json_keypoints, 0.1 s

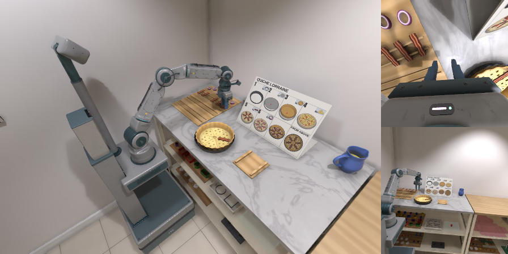R 634 -139 82, -1 0 -100, -30 -95 0, 34. Base. Camera -109 -882 820, 40 64 -65, 80 -60 -10
{"arm": {"points": [635.1, -139.5, 202.1, 642.5, -113.3, 82.1, 626.3, -165.0, 82.0]}, "base": [0.0, 0.0, 0.000]}

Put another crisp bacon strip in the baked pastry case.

{"arm": {"points": [669.8, -103.3, 196.9, 674.0, -76.2, 77.0, 666.1, -129.7, 76.8]}, "base": [0.1, 0.0, 0.000]}
